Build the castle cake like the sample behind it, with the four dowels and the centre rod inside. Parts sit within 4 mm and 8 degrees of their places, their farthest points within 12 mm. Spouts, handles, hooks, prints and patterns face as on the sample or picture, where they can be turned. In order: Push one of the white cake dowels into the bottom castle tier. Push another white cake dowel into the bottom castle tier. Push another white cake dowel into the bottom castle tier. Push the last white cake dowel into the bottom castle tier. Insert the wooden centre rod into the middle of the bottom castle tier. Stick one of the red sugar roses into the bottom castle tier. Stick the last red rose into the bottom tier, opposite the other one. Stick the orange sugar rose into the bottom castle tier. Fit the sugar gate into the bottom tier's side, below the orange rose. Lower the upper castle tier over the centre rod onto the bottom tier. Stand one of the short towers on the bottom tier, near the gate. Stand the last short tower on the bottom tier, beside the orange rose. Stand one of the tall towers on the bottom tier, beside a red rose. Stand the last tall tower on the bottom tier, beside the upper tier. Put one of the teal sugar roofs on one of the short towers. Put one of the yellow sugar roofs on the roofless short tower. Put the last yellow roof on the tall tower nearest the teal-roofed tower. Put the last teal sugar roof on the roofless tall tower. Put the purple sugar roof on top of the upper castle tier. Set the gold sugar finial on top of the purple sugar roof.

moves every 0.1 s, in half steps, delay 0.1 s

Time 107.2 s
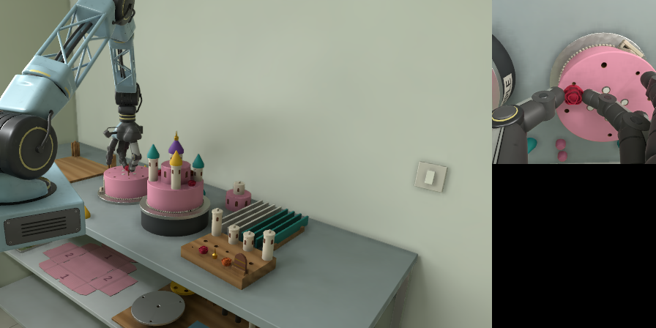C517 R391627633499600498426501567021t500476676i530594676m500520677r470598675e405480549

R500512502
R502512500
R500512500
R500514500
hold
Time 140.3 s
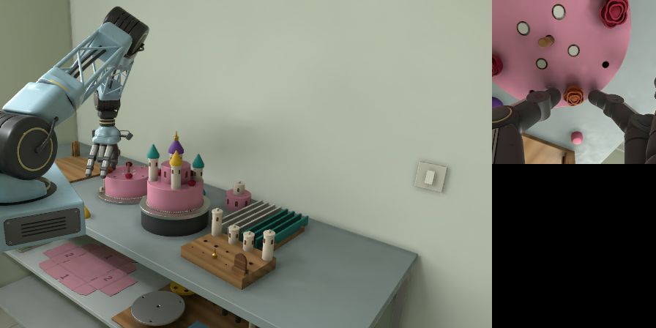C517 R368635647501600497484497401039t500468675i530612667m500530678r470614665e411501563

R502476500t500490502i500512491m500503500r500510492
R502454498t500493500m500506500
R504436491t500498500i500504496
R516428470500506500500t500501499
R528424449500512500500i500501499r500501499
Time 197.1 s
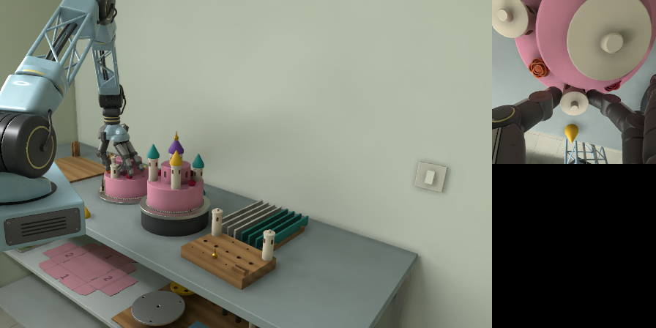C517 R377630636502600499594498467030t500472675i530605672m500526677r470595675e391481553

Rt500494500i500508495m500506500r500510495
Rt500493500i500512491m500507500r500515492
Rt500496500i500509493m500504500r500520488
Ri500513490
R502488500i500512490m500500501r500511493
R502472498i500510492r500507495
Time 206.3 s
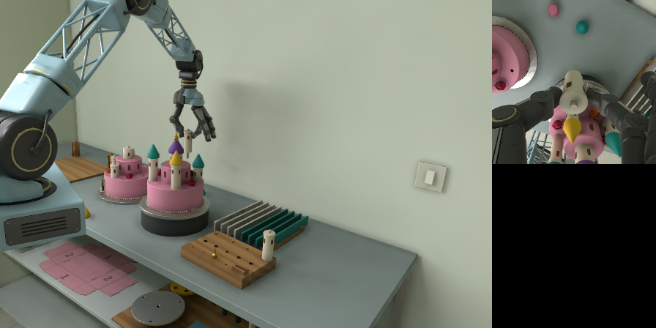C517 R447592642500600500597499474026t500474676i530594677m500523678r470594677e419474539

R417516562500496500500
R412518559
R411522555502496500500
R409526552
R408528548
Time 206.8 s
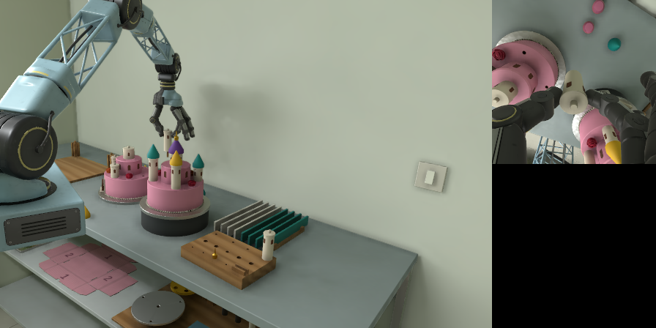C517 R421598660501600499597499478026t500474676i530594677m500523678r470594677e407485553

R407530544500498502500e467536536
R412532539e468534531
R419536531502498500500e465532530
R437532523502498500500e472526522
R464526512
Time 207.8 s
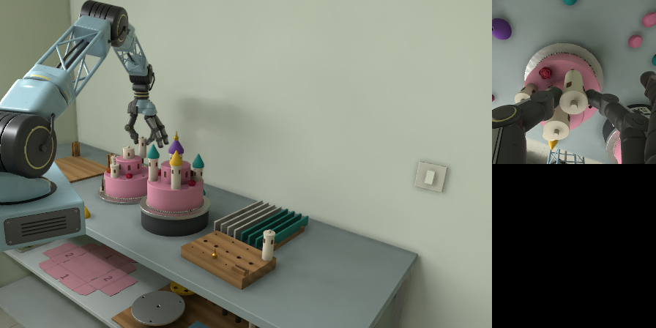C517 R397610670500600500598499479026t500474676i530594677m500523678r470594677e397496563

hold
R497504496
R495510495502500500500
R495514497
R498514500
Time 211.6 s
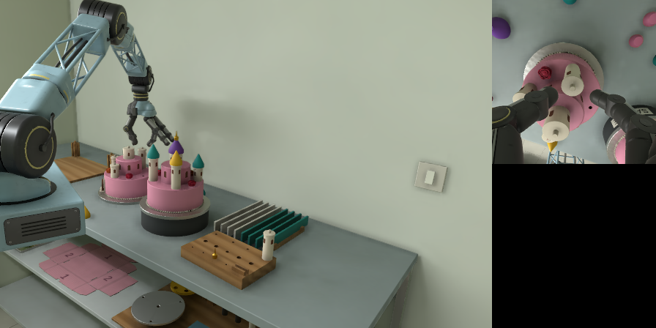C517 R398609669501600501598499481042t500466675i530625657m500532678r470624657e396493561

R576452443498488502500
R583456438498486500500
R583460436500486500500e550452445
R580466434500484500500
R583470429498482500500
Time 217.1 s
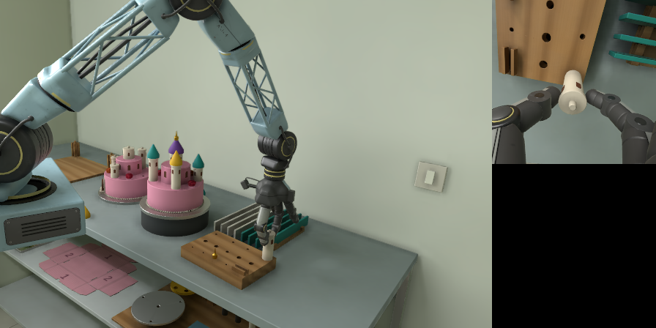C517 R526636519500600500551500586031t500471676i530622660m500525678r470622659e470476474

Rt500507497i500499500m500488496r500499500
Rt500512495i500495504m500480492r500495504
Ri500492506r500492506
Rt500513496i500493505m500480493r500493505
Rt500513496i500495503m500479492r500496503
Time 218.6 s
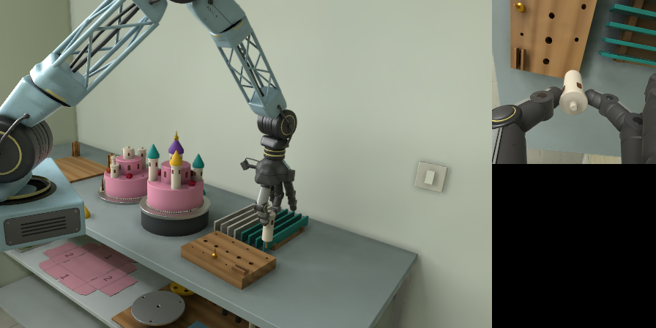C517 R525620525500600500551500586026t500474675i530603673m500523677r470604673e461467475

R464474603498504500500
R461480604500504500500e486502550
R458482603500504500500t500511496r500498501
R455480599502504500500
R452478600502504500500
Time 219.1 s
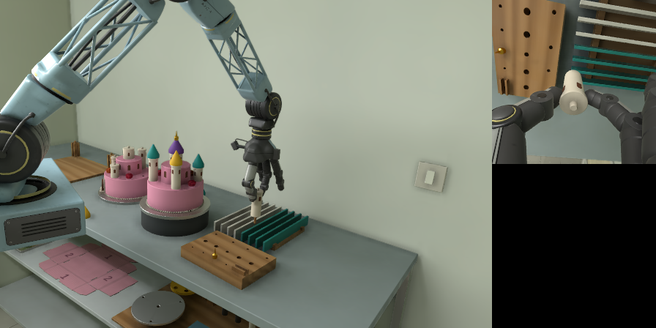C517 R516614550500600500554500584026t500474675i530603673m500523677r470602673e458467486

R447476597502504500500r500498501
R444476593500504500500
R442474592500506500500
R439474590502506500500
R436472587502506500500
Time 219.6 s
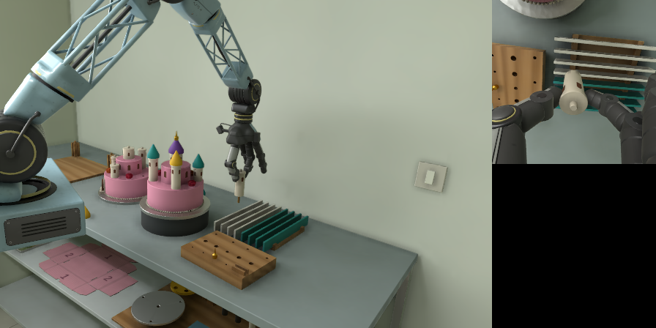C517 R501608576501600500558500581026t500474675i530603673m500523677r470600674e450467500

R432472584502506500500e473500538
R429470582502506500500
R427470579500504500500
R424470577500504500500
R419476574500506500500
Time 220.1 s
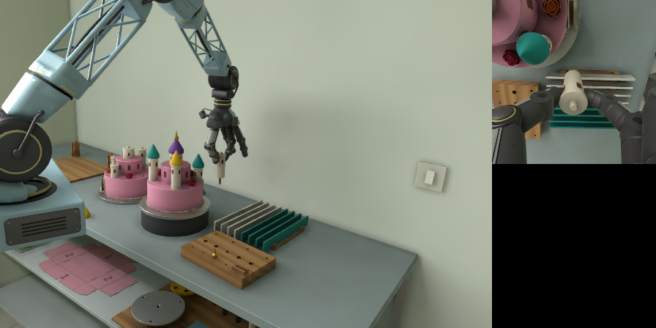C517 R481599601501600500563499578026t500474675i530603673m500523677r470600674e440466513

R417480571502506500500
R414484567502506500500
R410490566502506500500
R407498562500504500500
R406502559500504500500
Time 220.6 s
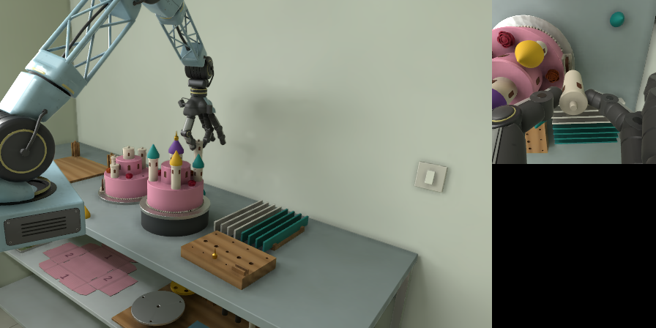C517 R457595620502600501567498574026t500474675i530603673m500523677r470600674e429467524

R405508555500506502500e469512537
R402510551502506502500e469514537
R402516547502504500500e463514538
R399522544502502500500e460516541
R398526540500504500500e460518541
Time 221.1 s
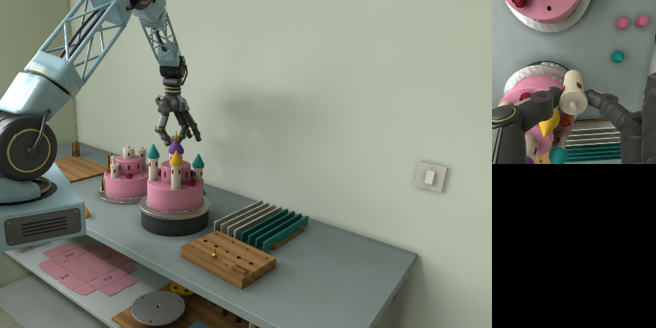C517 R434598633502600501570498571026t500474675i530603673m500523677r470600674e421470533

R401528537
R407532532502502500500
R417534525502502500500
R444528516
R471522508
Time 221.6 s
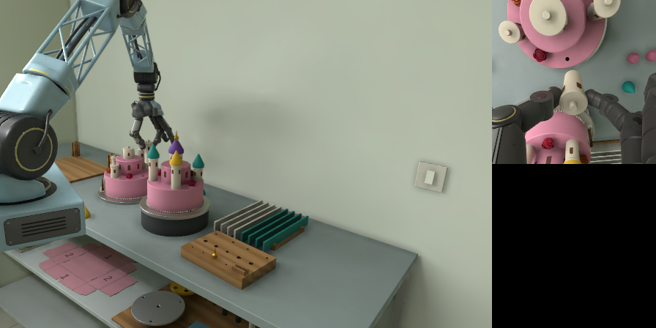C517 R408607642502600501572498569026t500474675i530603673m500523677r470600674e410475543

R492512502
hold
hold
R500498500
R500500500
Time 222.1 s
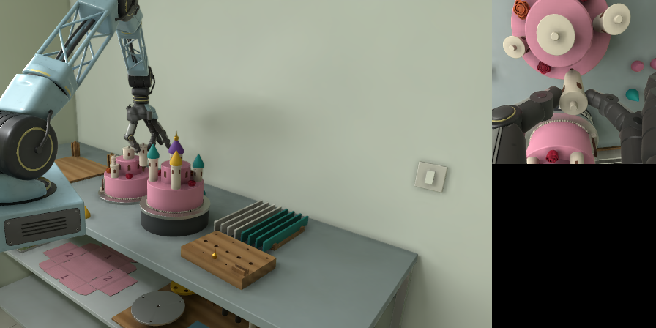C517 R404610643502600501572498569026t500474675i530603673m500523677r470600674e409477546

R500504498500502500500
R499508496
R499512496
R500514498
R500514500
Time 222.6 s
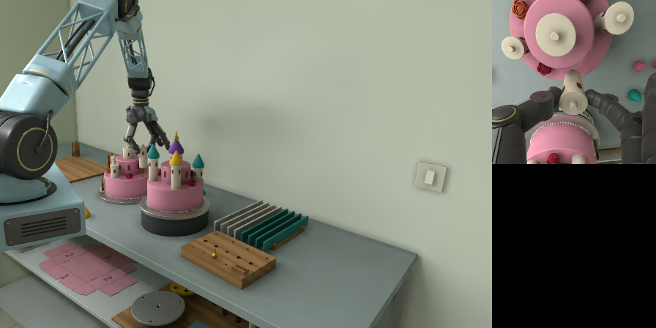C517 R404612643502600501573498569026t500474675i530603673m500523677r470600674e409477546

R500514500
R500514498
R500512498
R500506500
R500502500
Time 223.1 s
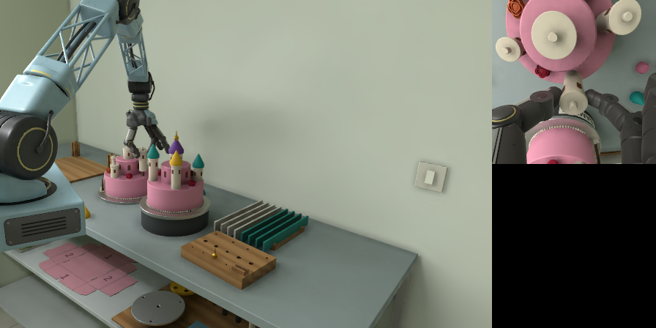C517 R404616643502600501573498569026t500474675i530603673m500523677r470600674e409479548

hold
hold
R500514500t500512496m500480492r500498500
R500528500
R500536500
R500534500m500479492r500497501
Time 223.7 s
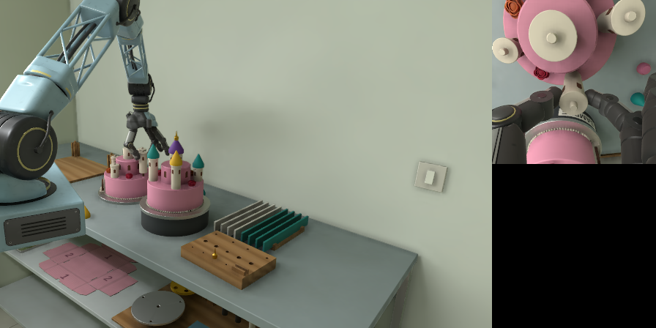C517 R404619643502600501573498568026t500474675i530603673m500523677r470598675e409481550

R500524498
hold
Rt500513496m500478492
Rt500514496m500477491
Rt500511497i500504498m500482494
R500506500t500504499i500501499m500494498
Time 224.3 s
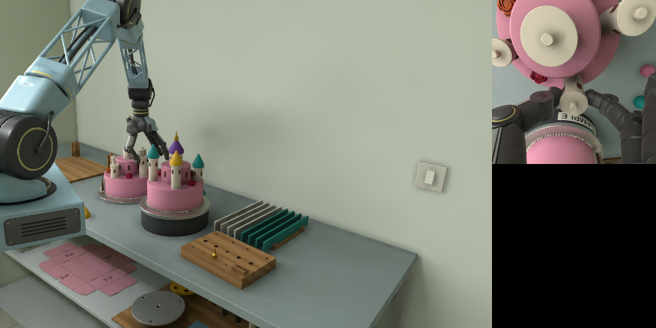C517 R404622643502600501573498568025t500474675i530603673m500523677r470595676e409482550

R500504500t500499500i500499500m500500501
R500502500i500499501m500501500
Rt500499500
Rt500499500m500500499
Rt500496500i500502499m500503500r500504498
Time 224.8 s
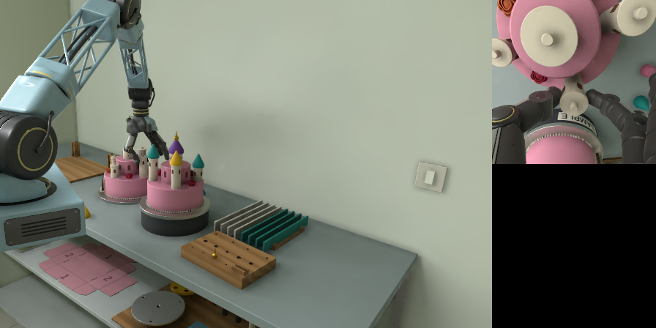C517 R404622643502600501573498568030t500472675i530604673m500525678r470595676e409482550

Rt500493500i500508495m500507500r500512494
Ri500514490m500507501r500517491
Rt500496501i500511492r500516490
Rt500499501i500506495m500502501r500515489
R500488500i500510492r500513490
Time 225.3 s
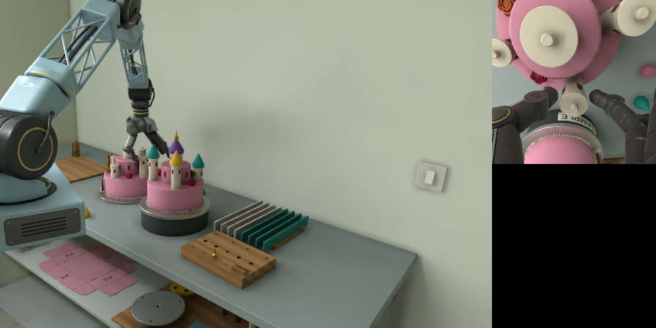C517 R404622643502600501573498569043t500466675i530614666m500532678r470612667e409482550

R500472500r500509494
R500448498i500510491r500505496
R502432498i500505496r500503498
R502434498i500505496
R502452500498502500500t500499500m500501500e507484482
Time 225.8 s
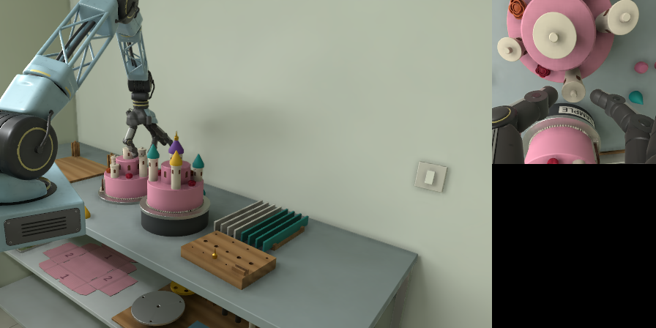C517 R404612643502600502573497568043t500466676i530620661m500532679r470623658e408478546

R513478505498504500500t500495500m500504500e511498496
R530500508500508500500
R552516516500518502500
R572522520500526502500
R583526524500532502500
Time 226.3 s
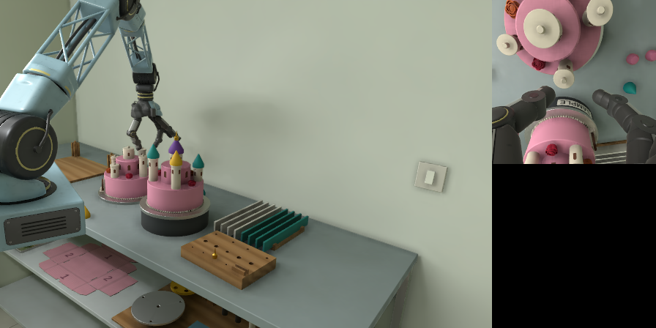C517 R412608646501600501579498561051t500462676i530625657m500536679r470625657e412479546

R583528524500536500500
R578528522500536500500
R576530521500536500500
R575534519500536500500
R574538519500536500500
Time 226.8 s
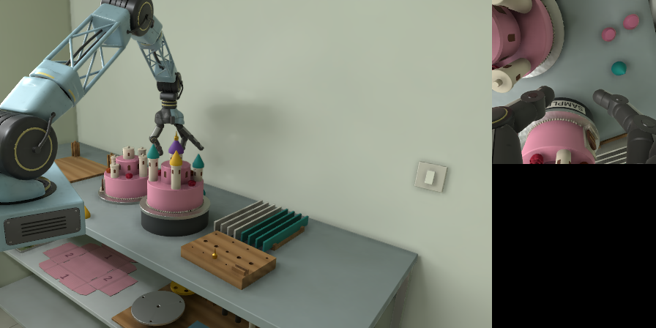C517 R433616652501600500595500531052t500461676i530625657m500536679r470625657e419490553

R574548521502536500500
R576556523502536500500
R576566521502532500500
R572572520502526500500
R559574516502520500500e534574524
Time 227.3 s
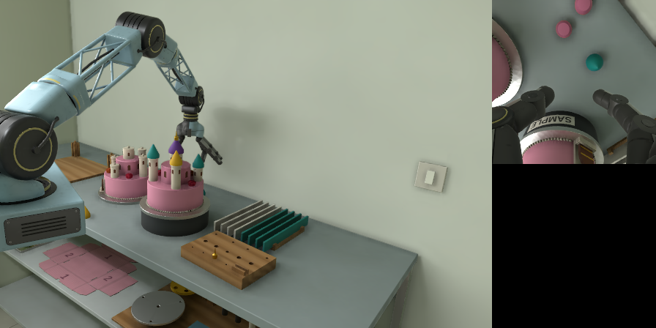C517 R452629657500600499600500502052t500461676i530625657m500536679r470625657e425504559

R546570513502516500500
R528554508
R513534503
R504514501
hold
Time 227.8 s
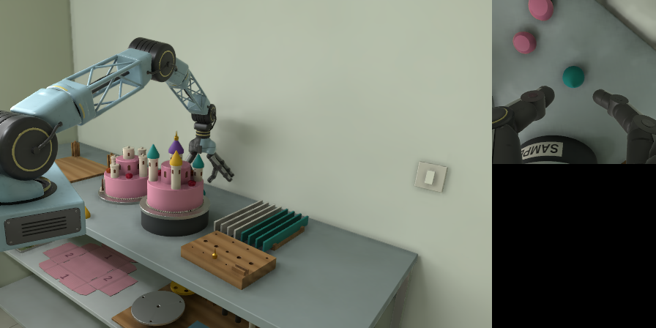C517 R462645660499600500600501490052t500461676i530625657m500536679r470625657e431519564

R500498500500502500500
hold
R500500498
hold
R500508500
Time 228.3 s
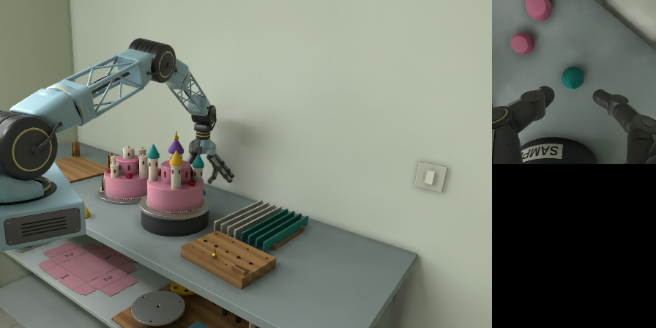C517 R462645660500600500599500489052t500461676i530625657m500536679r470625657e431520564

R498518502
R498532500
R500540500
R500544500
R500544500t500502500m500498500
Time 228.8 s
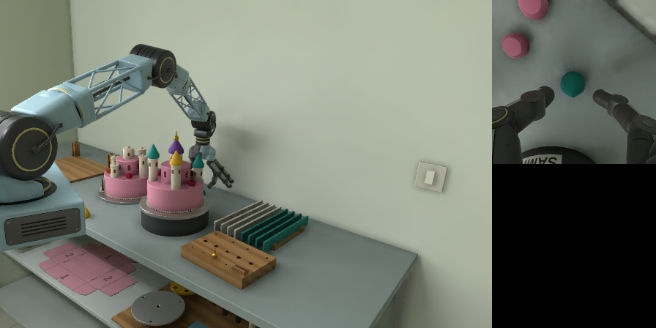C517 R462653660500600500599500489052t500461676i530625657m500536679r470625657e431524565

R500534500t500503500i500498501m500495499r500499501
R500524498t500502500i500499500m500498500r500499500
R500510500
Rm500501500r500501499
Rt500504500i500501500m500496500r500503497
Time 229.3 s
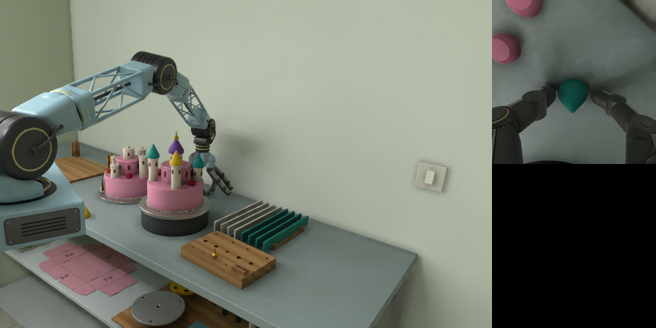C517 R462659661500600500599500489047t500463676i530624657m500533678r470621661e431529567

Rt500505500i500501500m500495500
Rt500505500
Rt500505500m500495500
Rt500505500m500495500
Rt500505500
Rt500503499i500499501m500495499r500504497
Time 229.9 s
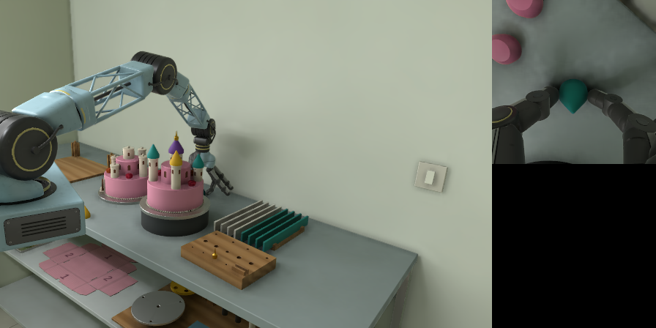C517 R462659661500600500599500489037t500468676i530625657m500528679r470620661e431529567

Rt500506498i500495504m500490497r500501499
Rt500509497i500493506m500486495r500496503
Ri500493506r500492506
Rt500510498i500492506m500486496r500492506
Ri500492506r500492506
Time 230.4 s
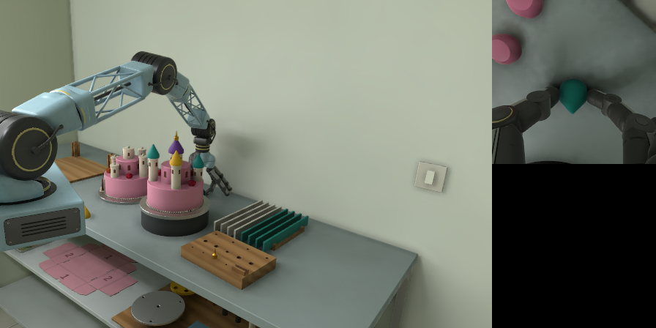C517 R462659661499600500599501489034t500469676i530617663m500527678r470615665e431529567

Ri500492506r500492505
Ri500492505r500492505
Ri500492505r500492505
R502496498i500493504r500492505
R502482498t500509497i500493504r500492505
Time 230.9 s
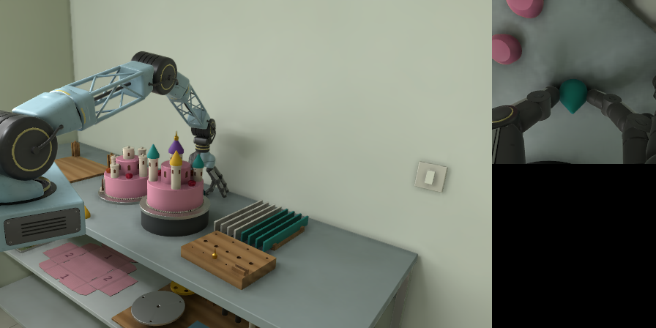C517 R462659661499600500599501489034t500469676i530606671m500527678r470605671e431529567

R500464500
R498448500i500495502r500497501
R496452499500498498500
R490464500i500497501
R473468499500494500500i500496502r500497501
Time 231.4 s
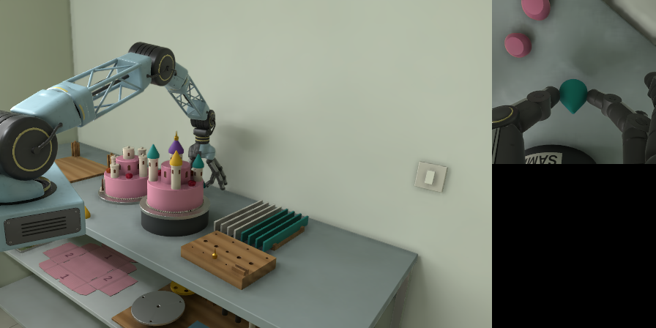C517 R462649660500600500600500490034t500469676i530598675m500527678r470598675e430522565

R453458502500488500500
R435444501500482500500
R423432502498476500500
R418428501498474500500
R416428501498472500500e472444481
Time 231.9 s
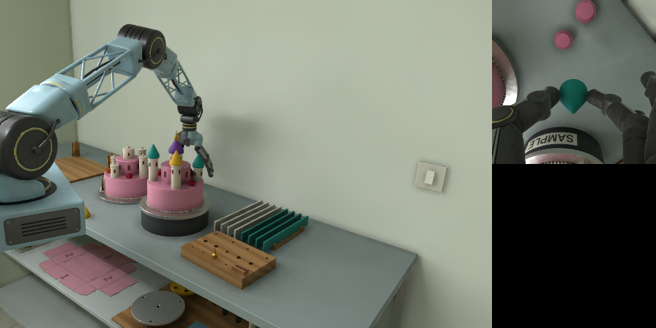C517 R446635661500600500600500506034t500469676i530595676m500527678r470595676e423510563

R414428500498468500500e474448481
R416428501498466502500e470452482
R415430502498466502500e468458484
R413432502498464500500
R413438502498462500500
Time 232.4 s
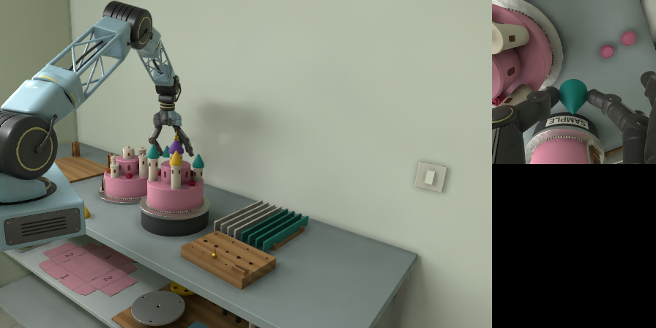C517 R421614661500600500592500539034t500469676i530595677m500527678r470595676e413494558

R409444503498462500500
R410452500500464500500
R408460501500462500500
R404472502498462500500
R398488503498462500500
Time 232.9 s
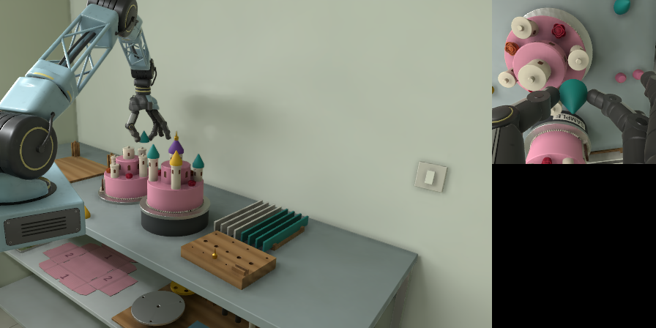C517 R398603662501600500575499566034t500469676i530595677m500527678r470595676e405488556

R398510503498466502500
R400532501500470502500
R416548501500476500500
R435554503500482500500
R464550502500490500500
